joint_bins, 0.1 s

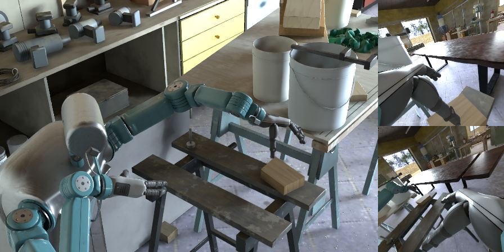R joints 110 39 -29 137 -97 86 -57, 470 -46 1008, -4 90 -43, 99 -3 -15, 96, tips 15 -12 123, 21 106 124, 4 106 125. L joints 145 44 -103 75 66 -69 85, 801 349 928, 40 -18 -90, -69 -70 -17, 96, tips 15 12 123, 21 -106 124, 4 -106 125. Torso joints 16. Camera 1028 -1085 1899, -32 79 -52, 94 35 -4

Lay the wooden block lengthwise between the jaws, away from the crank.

128 128 128 127 128 128 128 255 128 128 128 128 128 128 128 128 128 129 124 127 124 133 120 135 255 128 128 128 128 128 128 128 128 128 127
